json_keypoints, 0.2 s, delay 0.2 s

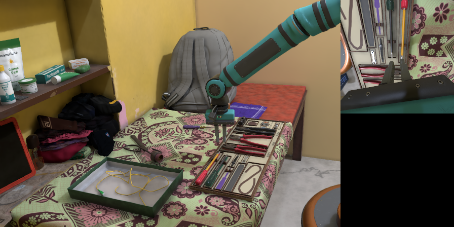R 490 -387 98, -1 0 -100, 90 -43 -1, 16. Base. Camera 931 830 725, -18 -91 -36, -97 23 -8
{"arm": {"points": [490.7, -387.0, 218.3, 473.3, -379.3, 98.5, 505.9, -394.9, 98.2]}, "base": [0.0, 0.0, 0.000]}

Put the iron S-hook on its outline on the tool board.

{"arm": {"points": [605.7, -462.2, 218.1, 585.9, -460.0, 98.1, 625.8, -464.0, 98.1]}, "base": [0.0, 0.1, 0.000]}
